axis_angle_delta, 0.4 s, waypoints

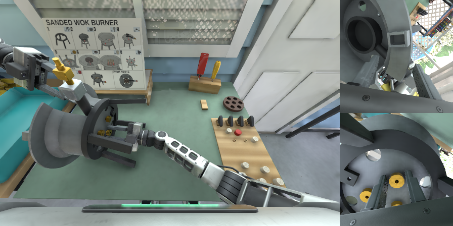R 336 242 83, 9 99 14, -72 16 -67, 32. L 398 331 265, -28 -84 -46, 34 -53 77, 63. Base. Head 0 52. Camera 115 0 496, 62 0 -79, 0 -100 0

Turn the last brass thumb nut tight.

right position: 0.0 0.0 0.0; rotation: -0.09 -0.99 -0.13 39.1; gripper: 0.0
base: 0.0 0.0 0.0
head: 0.1 -0.1
